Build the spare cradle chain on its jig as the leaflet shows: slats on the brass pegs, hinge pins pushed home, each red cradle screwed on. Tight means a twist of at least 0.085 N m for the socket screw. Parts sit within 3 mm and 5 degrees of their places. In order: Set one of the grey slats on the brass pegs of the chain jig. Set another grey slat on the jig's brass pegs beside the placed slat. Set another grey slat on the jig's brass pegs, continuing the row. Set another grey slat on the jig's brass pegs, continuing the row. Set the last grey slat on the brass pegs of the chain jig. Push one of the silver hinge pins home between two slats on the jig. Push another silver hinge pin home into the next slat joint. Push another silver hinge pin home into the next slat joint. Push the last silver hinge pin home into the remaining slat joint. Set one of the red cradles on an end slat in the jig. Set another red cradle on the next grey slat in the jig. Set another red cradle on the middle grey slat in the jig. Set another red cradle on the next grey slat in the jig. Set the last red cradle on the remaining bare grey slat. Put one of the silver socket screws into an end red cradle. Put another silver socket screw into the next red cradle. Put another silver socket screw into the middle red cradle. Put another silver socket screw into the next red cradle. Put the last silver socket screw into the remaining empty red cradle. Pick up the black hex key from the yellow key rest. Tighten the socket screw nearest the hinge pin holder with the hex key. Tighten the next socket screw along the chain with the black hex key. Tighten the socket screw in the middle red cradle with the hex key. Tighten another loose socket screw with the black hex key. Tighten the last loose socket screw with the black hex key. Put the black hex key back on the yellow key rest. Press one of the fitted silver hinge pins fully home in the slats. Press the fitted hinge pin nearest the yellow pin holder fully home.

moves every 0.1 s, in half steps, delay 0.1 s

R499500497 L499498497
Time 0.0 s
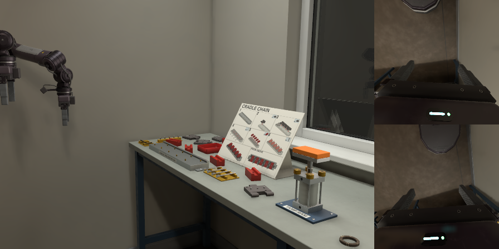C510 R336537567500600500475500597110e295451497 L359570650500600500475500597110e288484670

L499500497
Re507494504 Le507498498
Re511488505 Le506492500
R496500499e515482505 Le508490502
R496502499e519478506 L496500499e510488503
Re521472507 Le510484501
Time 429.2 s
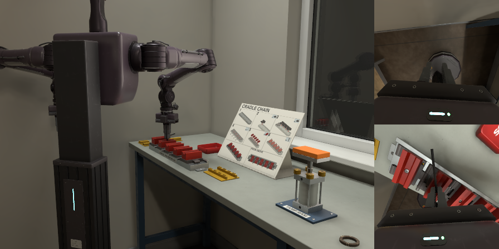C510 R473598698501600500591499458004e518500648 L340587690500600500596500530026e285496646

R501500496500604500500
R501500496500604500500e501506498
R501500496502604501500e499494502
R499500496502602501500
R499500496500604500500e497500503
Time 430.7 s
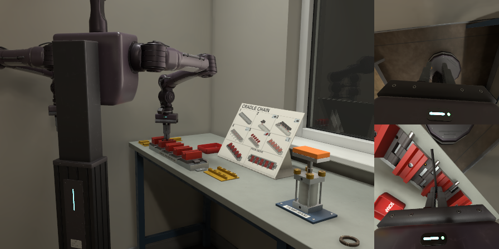C510 R472599697500600499404500528004e519505646 L339587690500600500596500530026e285496646

R501486498500500500500
R501488498500456500500
R503494497500416500500
R503498497500398500500e496478507
R503498499500396500500
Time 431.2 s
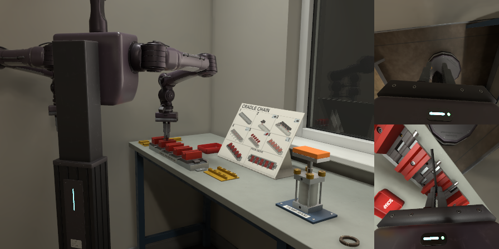C510 R472597697500600499400500507004e519504646 L340587690500600500596500530026e285496646

R503500499500396500500
R503500497499396502500e493476508
R504498499500396500500
R504498499500396500500
R503500499500396500500
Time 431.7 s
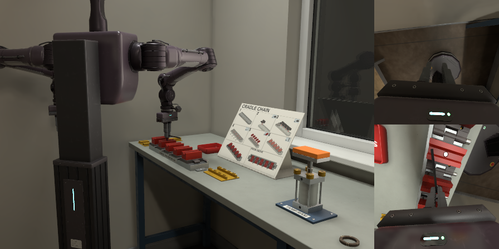C510 R473597697500600499440500420004e518497648 L340586690500600500596500530026e285495646

R500498500500396500500
R500498500500396500500
R502500501500396500500
R500500500501396503500
R501498498499396502500
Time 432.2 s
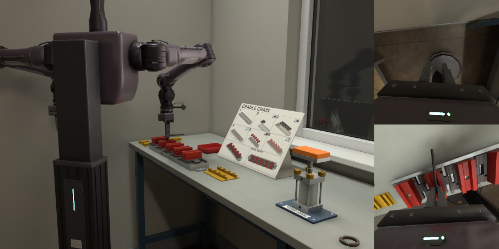C510 R473597698501600499534499406004e516492649 L340587690500600500596500530026e285495646

R501498498500396500500e487472508
R498498499502396501500
R498498499502396501500
R499498497500396500500
R501500498500396500500e487490508
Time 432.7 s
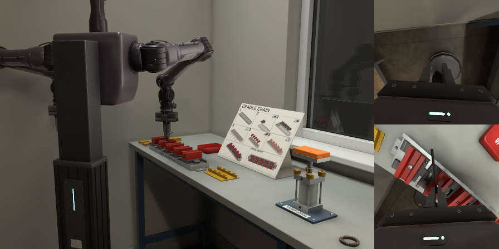C510 R472597698500600500598500478004e513486651 L339587690500600500595500530026e285496646

R499500497500396500500e497504503
R499500496500396500500
R501498496500396500500e500500500
R499498496500396500500
R499500496499396502500e500500500
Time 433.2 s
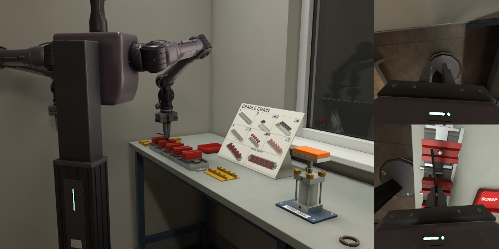C510 R472597698500600501571499570004e512484651 L340587690500600500596500530026e285496646

R499498496499396502500e502508501
R502500494500400500500
R501500496500422500500
R501498496500448500500
R501498498502474501500
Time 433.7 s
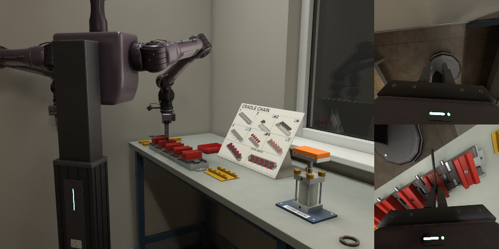C510 R472597697500600500489500599004e511482652 L340587690500600500596500530026e285496646

hold
R503498497500500500500
hold
R501500498
hold
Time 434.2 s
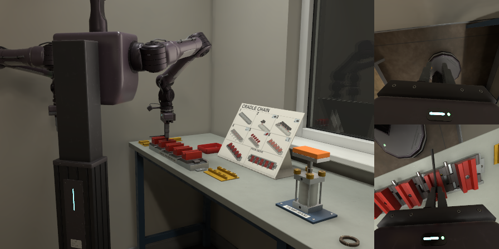C510 R472597697499600500477500597004e511481652 L340587689500600500596500530026e285496646

R501502496
R501502496
R501504496
R501506498
R503506499
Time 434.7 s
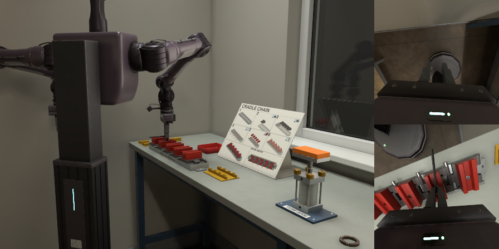C510 R472598697500600500477500597004e511482652 L340587690500600500596500530026e285496646

hold
hold
R503500499500544500500
R503498499500588500500
R503498499500602500500
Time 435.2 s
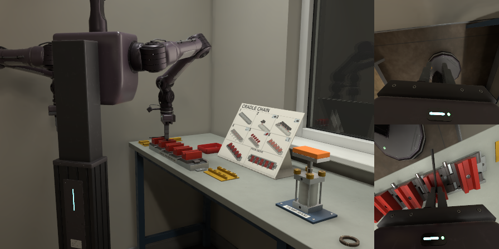C510 R472599697499600500491500600004e511484652 L339587689500600500596500530026e285496646

R503498499500604500500
R503498499500604500500
R503498499500604500500
R503498499500604500500
R503498499500604500500
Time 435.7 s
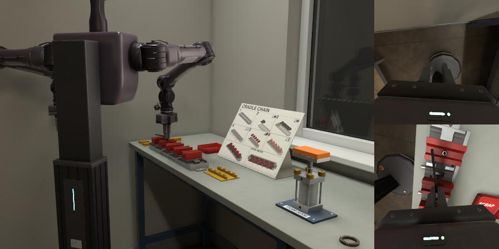C510 R472599698500600501578500563004e515492650 L340587690500600500596500530026e285496646

R503498497500604500500
R503498497500604500500e502518501
R503498497500604500500
R503498497500606500500
R502498494500606500500
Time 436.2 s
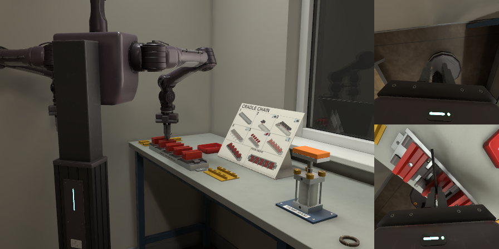C510 R473599698500600501595500469004e518498648 L340587690500600500596500530026e285496646

R502498494500604500500
R501500496500604500500
R501500496498604499500e498514499
R501498496500604500500e496494505
R501498496500604500500
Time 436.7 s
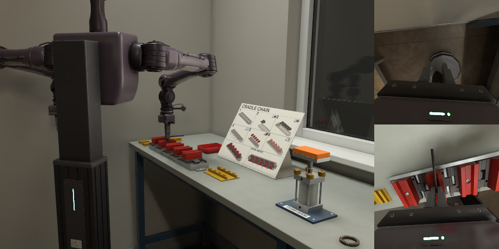C510 R473599697501600500534500406004e519504646 L340586689500600500596500530026e285496646

R499498496500604500500e497500503
R500500494500604500500e497498503
R499500496500604500500e501504498
R499500496500604500500e500498500
R499500496500604500500
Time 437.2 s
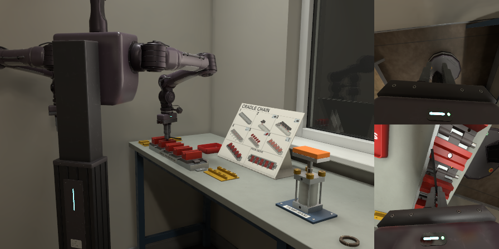C510 R473599697501600499432500426004e519504646 L340587690500600500596500530026e285496646

R499498497500604500500e500496500
R499500497502604501500
R499498497502600501500e501508498
R499498497499580502500
R501498498499552502500
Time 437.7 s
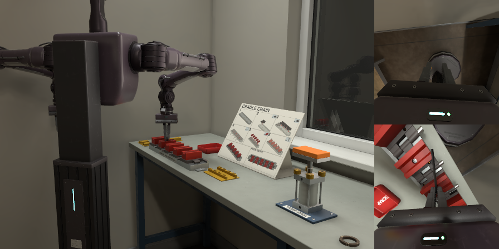C510 R472599697500600500401500515004e519504646 L340587690500600500596500530026e285496646

R501492498500526500500
R501486498501500498500
R501488498502456501500
R503494497500416500500
R505498497500400500500e496478507
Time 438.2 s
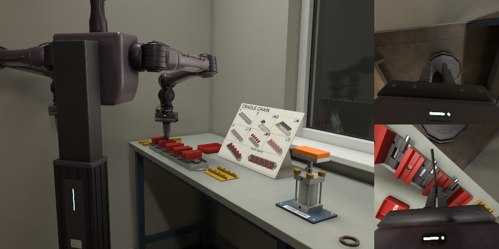C510 R472597697499600500403500525004e519504645 L340587690500600500596500530026e285496646

R503498497500396500500
R503500499500396500500
R503500499500396500500e490478512
R503498499500396500500
R503498499500396500500
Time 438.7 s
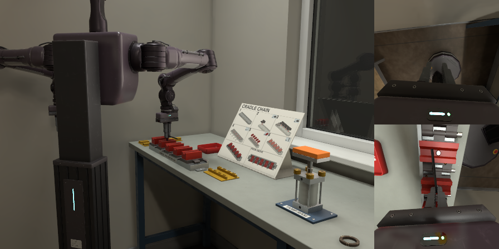C510 R473597697500600499425500434004e518498647 L340587690500600500596500530026e285495646

R503500499500396500500
R503500499500396500500
R502498501500396500500
R500498500500396500500
R500498500500396500500
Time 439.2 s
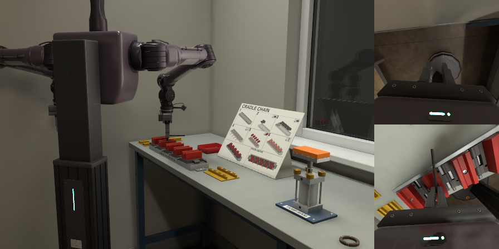C510 R473597697501600499515499401004e516493649 L340587690500600500596500530026e285495646

R501500498499396502500
R500498500499394502500e484472510
R500498500502396501500
R499498497502396501500
R499498497500396500500
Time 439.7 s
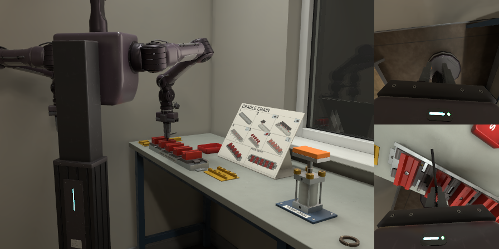C510 R473597698501600500587499450004e513487651 L340587689500600500596500530026e285496646

R499500497500396500500e489492507
R499500497500396500500e497502503
R499500496500396500500e503502499
R501498496500396500500e503506499
R501498496500396500500
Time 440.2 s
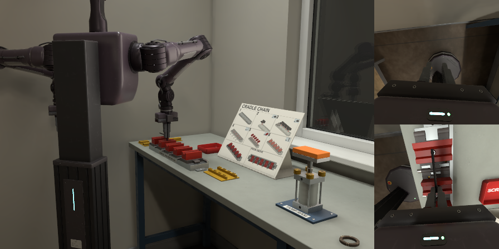C510 R472597698500600501584499554004e512484651 L340587690500600500596500530026e285496646

R499498496499396502500e497496501
R499498496499396502500e499506502
R501500496500400500500
R501500496500422500500
R499498496500448500500
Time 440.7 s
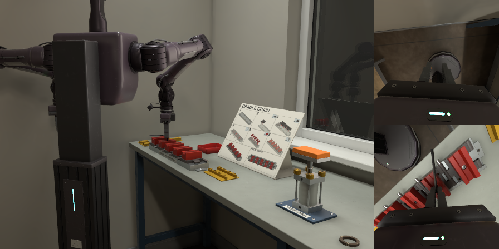C510 R472597697499600500501500600004e512483651 L340586690500600500596500530026e285496646

R501498496500474500500
hold
hold
R501502498
R501504498
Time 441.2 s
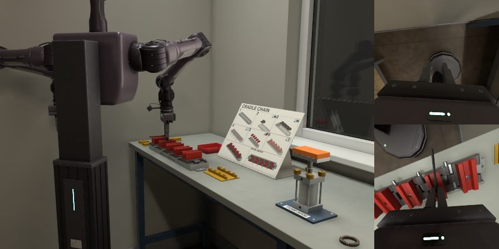C510 R472597697500600500477500597004e511482652 L340587690500600500596500530026e285496646

R501504498
R501504498
R501504498
R501506498
hold
